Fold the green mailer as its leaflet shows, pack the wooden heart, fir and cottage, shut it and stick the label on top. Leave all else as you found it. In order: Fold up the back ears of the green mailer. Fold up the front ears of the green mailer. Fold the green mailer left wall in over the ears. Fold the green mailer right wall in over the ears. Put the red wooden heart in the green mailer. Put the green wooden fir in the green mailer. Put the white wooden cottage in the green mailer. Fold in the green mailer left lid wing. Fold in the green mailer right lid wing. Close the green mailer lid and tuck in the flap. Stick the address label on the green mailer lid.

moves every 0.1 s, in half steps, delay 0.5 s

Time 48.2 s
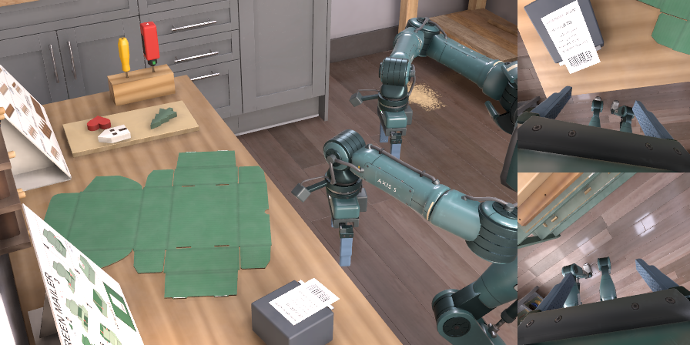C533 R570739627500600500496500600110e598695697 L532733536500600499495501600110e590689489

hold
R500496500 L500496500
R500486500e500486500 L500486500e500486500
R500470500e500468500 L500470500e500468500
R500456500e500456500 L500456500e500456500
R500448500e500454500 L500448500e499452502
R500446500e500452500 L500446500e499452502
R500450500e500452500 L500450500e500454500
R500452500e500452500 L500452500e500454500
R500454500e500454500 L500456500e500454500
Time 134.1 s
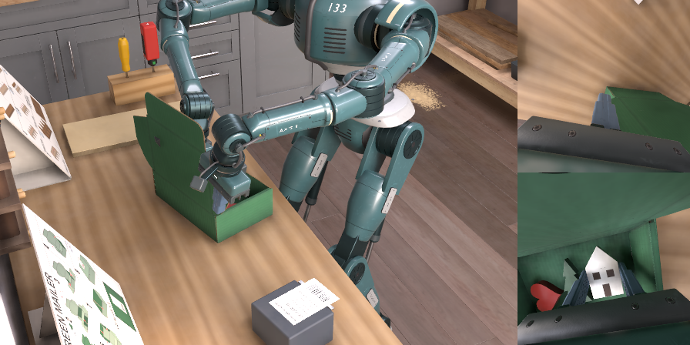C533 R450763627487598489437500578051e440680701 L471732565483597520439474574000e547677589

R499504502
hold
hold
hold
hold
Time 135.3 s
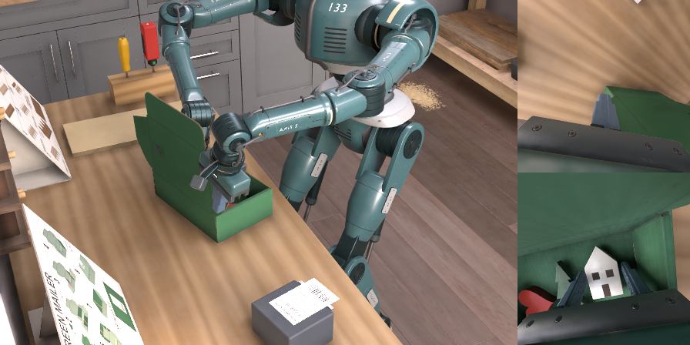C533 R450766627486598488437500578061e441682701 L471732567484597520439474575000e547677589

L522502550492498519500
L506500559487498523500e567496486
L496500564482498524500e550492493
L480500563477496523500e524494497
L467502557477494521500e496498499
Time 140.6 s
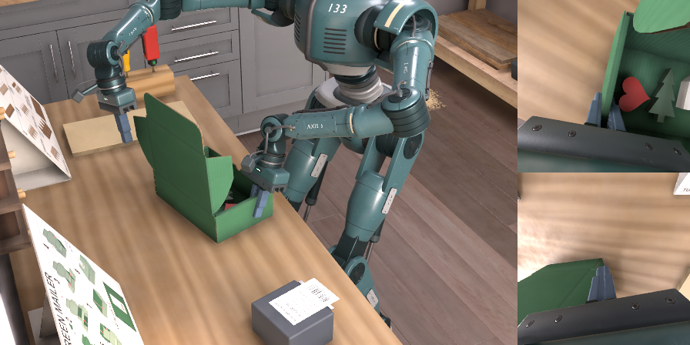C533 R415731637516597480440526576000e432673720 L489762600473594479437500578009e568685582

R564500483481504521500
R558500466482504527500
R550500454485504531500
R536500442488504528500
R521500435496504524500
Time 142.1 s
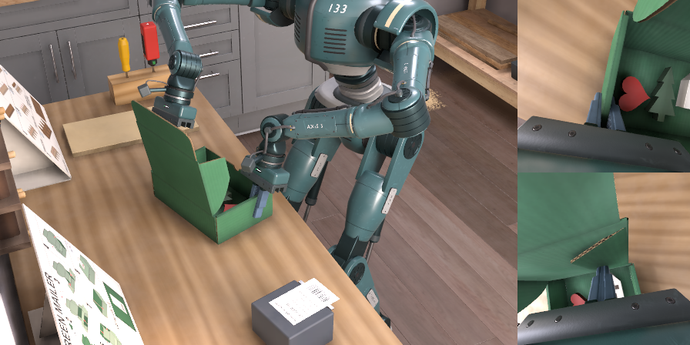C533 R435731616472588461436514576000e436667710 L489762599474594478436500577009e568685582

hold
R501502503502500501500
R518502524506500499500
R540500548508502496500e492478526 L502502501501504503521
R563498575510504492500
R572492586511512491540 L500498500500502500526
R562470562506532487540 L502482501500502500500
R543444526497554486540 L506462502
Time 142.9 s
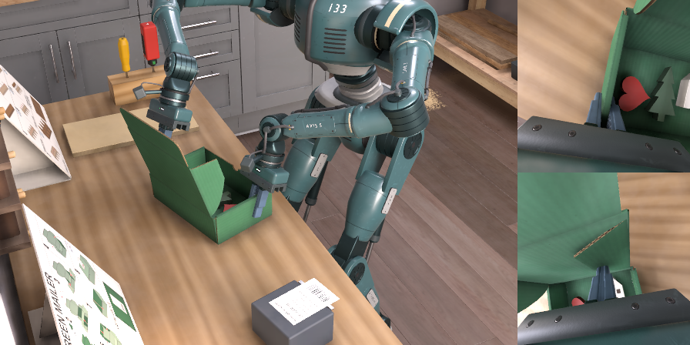C533 R436731617472588462436513576000e436667711 L489762599474594478436500577009e568685582

R529430500491566485534 L511446502
R518430488488568485500 L514436500503500499540
R506430480486568486500 L515444491512502496540
R502430475483566486500 L518462481523504494536
R498428470480564487500e523464479 L518482469532504492500
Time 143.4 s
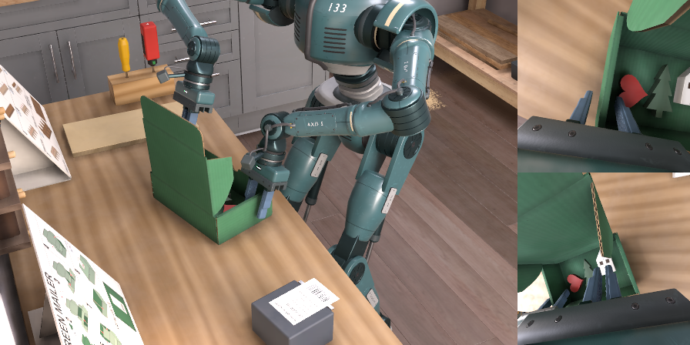C533 R450725632474592471456515588017e435659716 L490758600473594479437500578040e569683582

R493426464477562487500 L517498463535504490500
R489426462476562486500 L515506462538504489500
R483430460474562488500 L514512464538504489500
R467442449476560489500 L511518476526504493500
R449458440481552490500 L505526489512502496500
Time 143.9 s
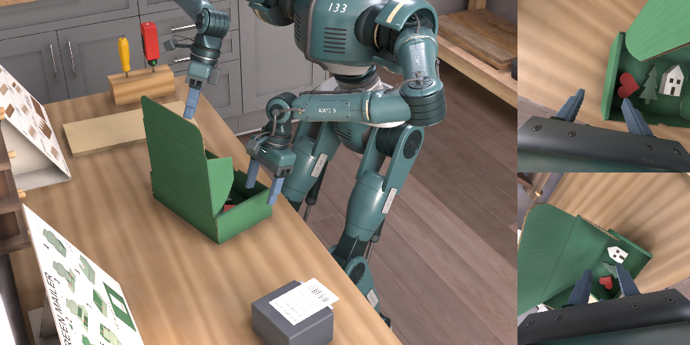C533 R453706627470592475517531594042e440651711 L494746596476597494439490578076e578678580

R444480446486534493500 L501526496e497506501
R453500462492516497500 L501526498e497506501
R473506480 L500522500500500500500e497504501
L500522500
R498502499500500500500 L503524499
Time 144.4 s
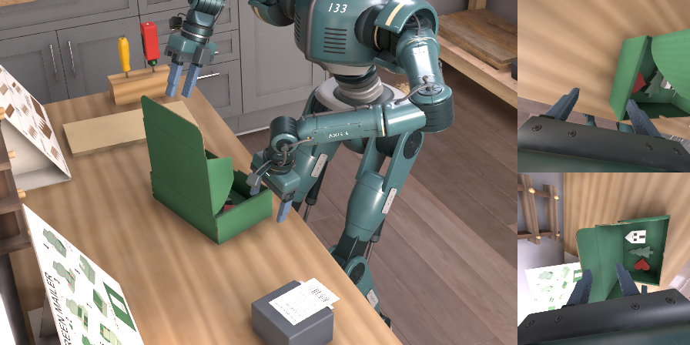C533 R446689614466590473565543562042e447647703 L497750589484597520440474575085e580682580

hold
L503522499
hold
hold
hold
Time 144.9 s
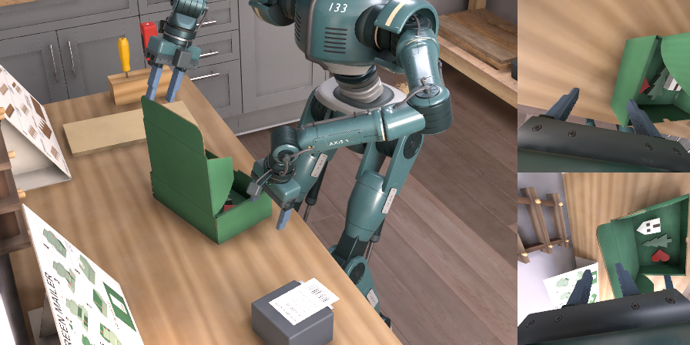C533 R440689609466590473570544556042e449648699 L497753589482596522440472575086e580683580

hold
R496502495
hold
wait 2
R499532494500494500500
R500558493499490502460
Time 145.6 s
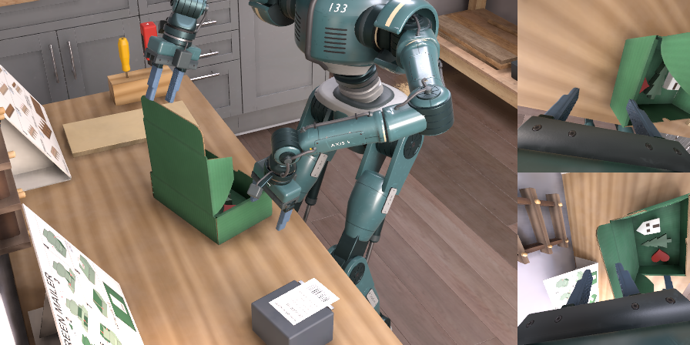C533 R440689609466590473571544556042e449649699 L497753589481596523440471575085e580683580

R508558503498492503460
R517534511494496506461
R514520512490500512500
R506514506482500519500
R502518504474500533500
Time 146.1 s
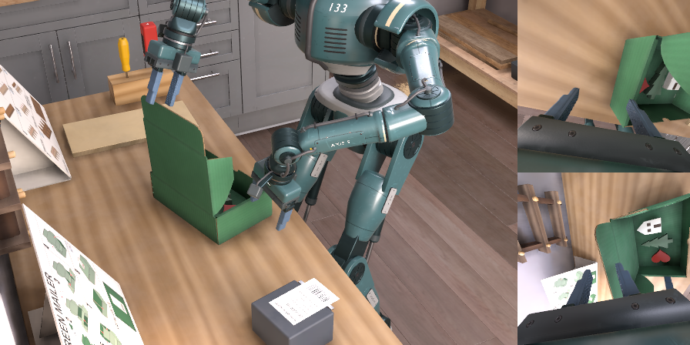C533 R440695609466590471568544558039e448651699 L497753589481596523440471575085e580683580

R499516502465500542500
R499514502461500544500
R498516499460502546500
R495520497460502546500
R497520498466500540500
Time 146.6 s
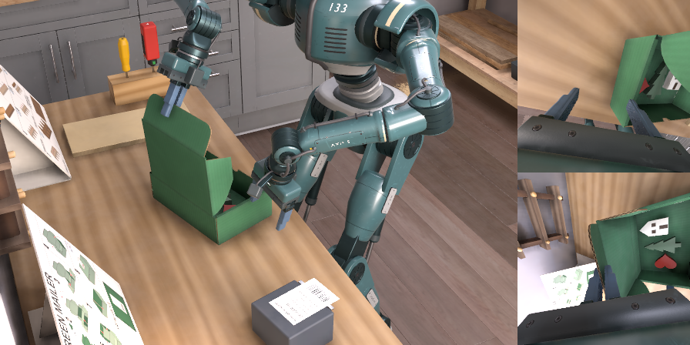C533 R443701611454579459559562552002e444651705 L497753589481596523440470575086e580683580

R502522501492502512500
R507526507519502482514e501492503
R516534515536502459500e498484513
R523534520545502450521
R527530525547502447500
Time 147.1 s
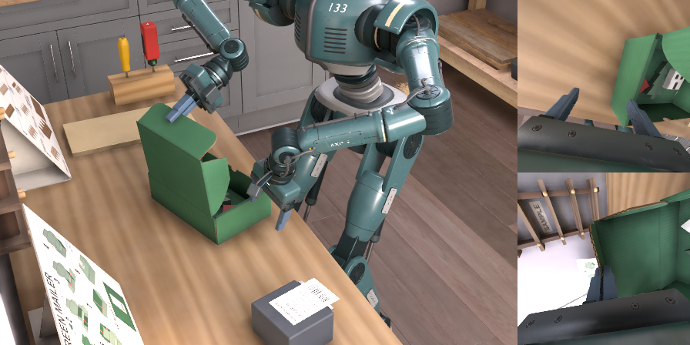C533 R444705612431536438528593524002e443655703 L497753589481596522440470574086e580683580

R528526526547500447514
R525520524547500447500
R523514520547500447500
R521510516542500451500
R516508513535500458500
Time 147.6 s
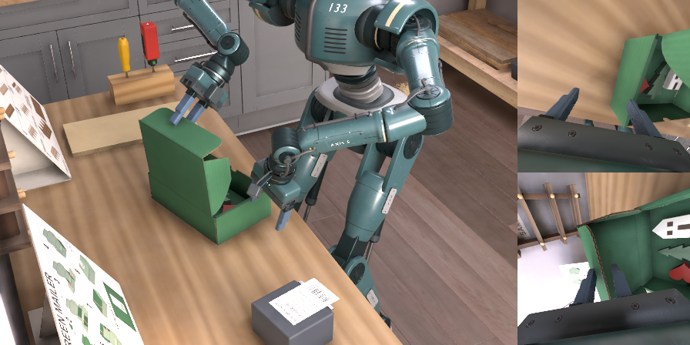C533 R449710616447570453553571546031e443652706 L497753589481596522440471574086e580683580

R511508509526500472500
R507508504517500482473
R502510501508500491500
hold
hold
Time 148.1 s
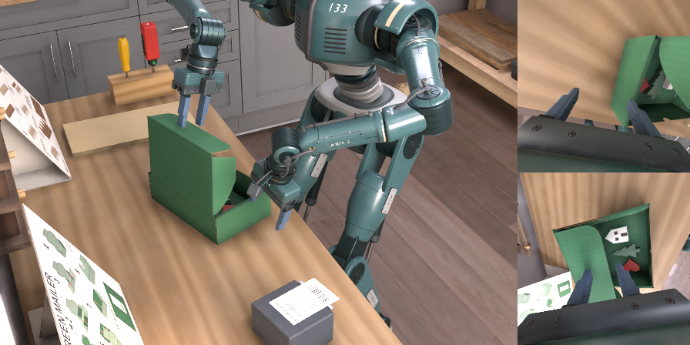C533 R455712622483597484573523564042e443656703 L497753589481596522440471575086e580683580

hold
hold
R498508496499500502500
R491506492486500517500
R486504486471500533500
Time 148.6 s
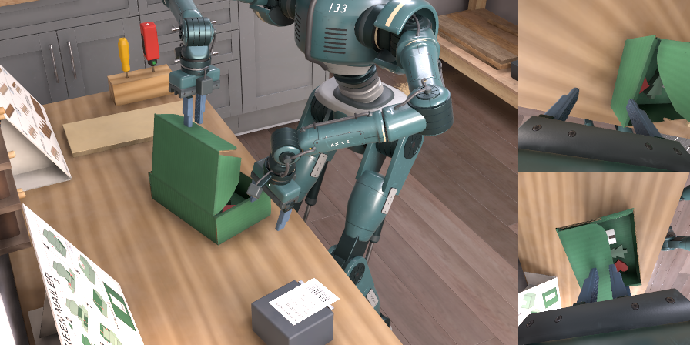C533 R456712622490599491575514565015e444657701 L497753589481596522440471575086e580683580

R488502490469500537500
R493498493472500532540
R496498495482500519540
R498500496494500506540
R498502496500500500540
R498504496502500501537
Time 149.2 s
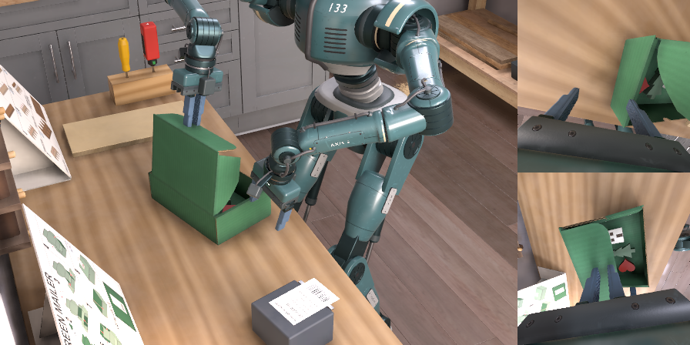C533 R454712621474594477571534562015e443654705 L497753589481596522440471575086e580683580

R499504497
hold
hold
hold
hold
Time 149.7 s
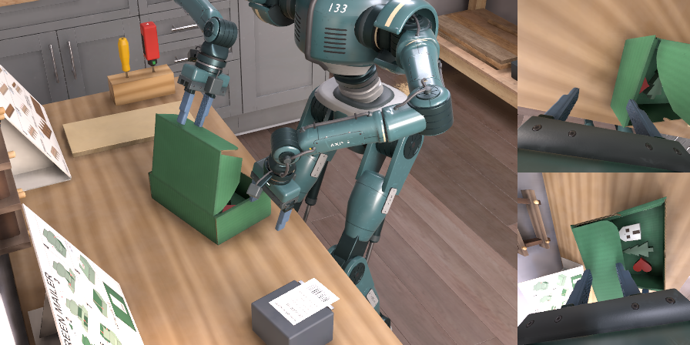C533 R454711620464587467566549557052e442652706 L497753589481596522440471575086e580683580

R500508500502500497492
R507532504513500484500
R516560513523500472482
R524574521521500476500
R529572524515500484500
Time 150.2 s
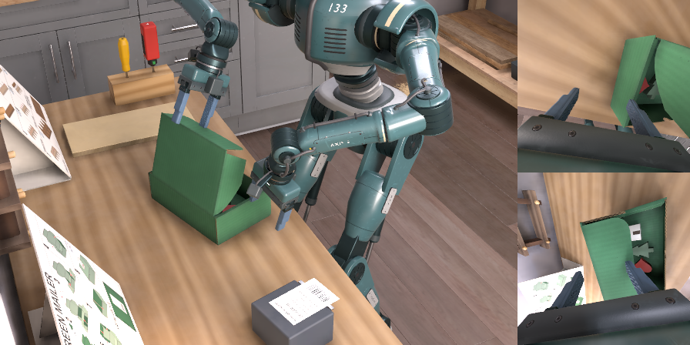C533 R454711620463587468566549558076e442652706 L497753589481596522440471575086e580683580

R521546516
R507520504
hold
hold
hold
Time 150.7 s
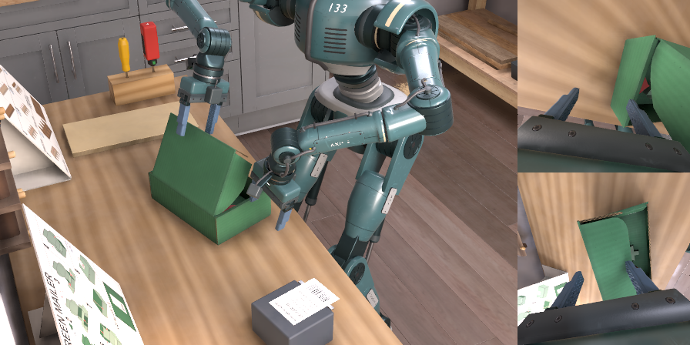C533 R458722624477595479572531563068e441659704 L497753589481596522440471575086e580683580

hold
R505522503493500507500
R514540512488500514497e499500502
R516550515486500517500
R516548513486500517494
R512544510490500512500
R507538507493500507496
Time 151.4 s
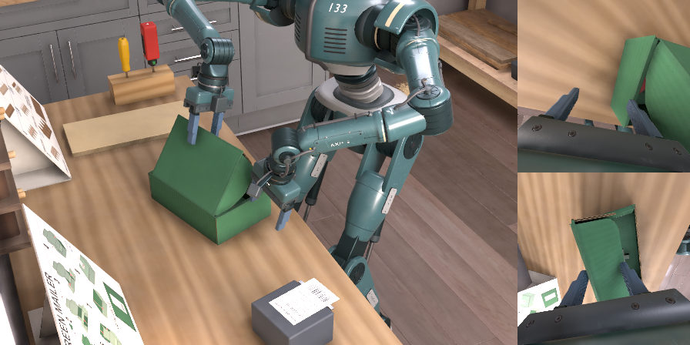C533 R460726626479596481572529563058e441660704 L497753589481596522440471575086e580683580

R503536502494500506500
R503538502
R507534504508502491500
R511528509521502476514
R516522513528500468500
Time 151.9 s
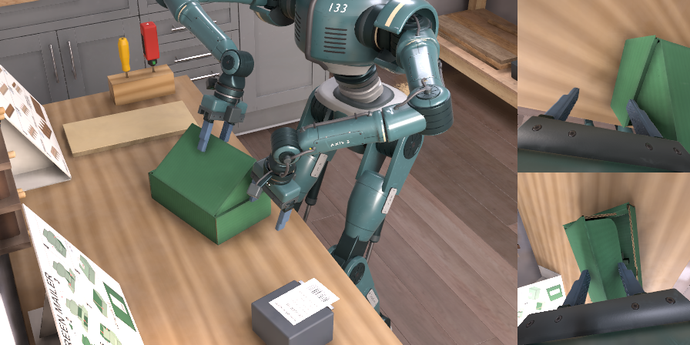C533 R464736630466589470567546559048e441662704 L497753589481596522440471575086e580683580

R516520513529500467521
R514520512528500468500
R511518509526500472511
R507516507521500476500
R502514501517500482500
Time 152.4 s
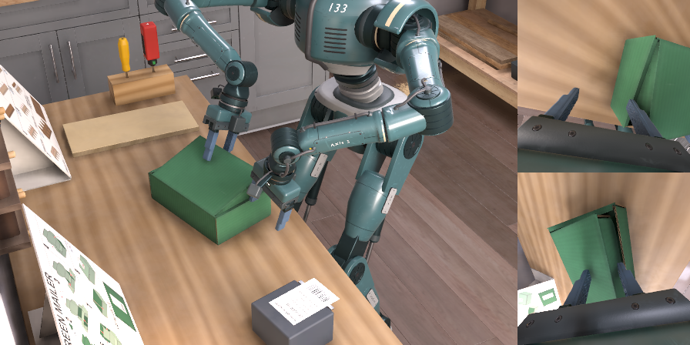C533 R467744632473593476570536561056e440667703 L497753589481596522440471575086e580683580

R500514500
R501512498
hold
R500508500501500498500
hold
